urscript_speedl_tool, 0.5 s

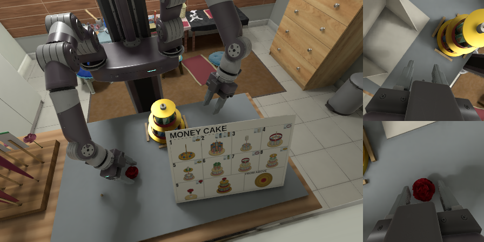R -220 674 248, 45 89 0, 2 -1 -100, 64. L 98 508 439, -28 94 -20, -58 0 82, 44. Base. Camera 725, -2 81 59, 100 3 0

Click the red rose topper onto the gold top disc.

speedl(in_tool([-0.003, -0.001, 0.006, 0.00, 0.00, 0.00]), a=5) # right
rq_move(129) # right
speedl(in_tool([0.000, 0.000, 0.000, 0.00, 0.00, 0.00]), a=5) # left
rq_move(136) # left
set_base([0.000, 0.000, 0.000])
